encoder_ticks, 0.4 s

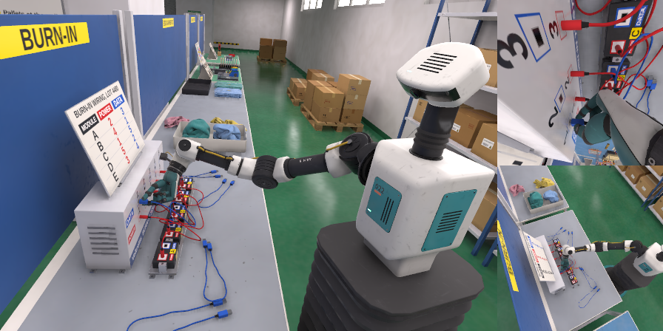R joints 42 43 57 78 -81 128, 609 -477 1026, 81 58 -4, -12 9 -99, 0, tips 12 38 123, 16 58 126, 7 46 62, -10 43 55, -22 42 50. Torso joints 401. Base. Camera 582 451 1619, -31 -84 -44, -95 31 8
2522,2543,2698,2932,1126,3506,0,12,38,123,16,58,126,7,46,62,-10,43,55,-22,42,50,401,0,0,2048

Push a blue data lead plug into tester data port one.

2549,2530,2670,2915,1127,3494,0,18,68,109,22,26,109,7,45,63,-11,43,55,-21,42,51,402,0,0,2048
